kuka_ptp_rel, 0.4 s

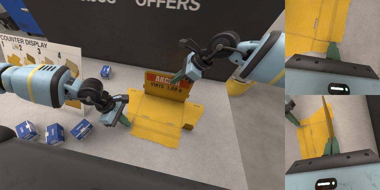R joints 117 30 -92 90 -76 60 -29, 563 -40 944, 6 51 -86, 100 -10 2, 2. L joints 115 52 -113 124 -88 42 -30, 381 122 827, -6 -52 -85, -100 9 1, 0. Torso joints 401. Base. Head 12 52. Camera 189 16 1299, 60 13 -79, 21 -98 0

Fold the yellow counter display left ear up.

R: PTP_REL {A1 0.12, A2 0.02, A3 0.05, A4 0.04, A5 0.03, A6 0.06, A7 0.04}
R: GRIP(0.0)
L: PTP_REL {A1 3.18, A2 -0.46, A3 0.48, A4 -1.21, A5 4.77, A6 1.49, A7 -2.10}
L: GRIP(0.2)
